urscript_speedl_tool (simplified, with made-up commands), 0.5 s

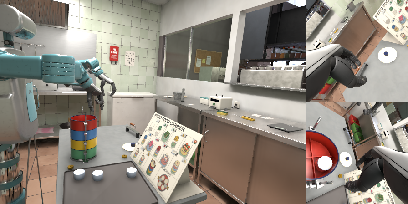R -284 205 932, 20 98 -10, 45 0 89, 34, tips 15 13 124, 15 80 125, 6 44 74. L -300 162 1219, 0 100 0, -99 0 -16, 34, tips 15 -22 124, 21 -71 125, 4 -71 125. Base. Camera 1279, 1 16 99, 100 -6 0

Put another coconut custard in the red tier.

right: speedl(in_tool([-0.158, -0.019, 0.174, 0.03, 0.32, 0.28]), a=5)
right: rq_move(160)
right: set_thumb([0.000, -0.002, 0.000])
right: set_index([0.000, 0.002, 0.000])
right: set_middle([0.000, 0.000, 0.000])
left: speedl(in_tool([0.000, 0.000, 0.000, 0.00, 0.00, 0.00]), a=5)
left: rq_move(164)
left: set_thumb([0.000, 0.000, 0.000])
left: set_index([0.000, 0.000, 0.000])
left: set_middle([0.000, 0.000, 0.000])
set_base([0.000, 0.000, 0.000])
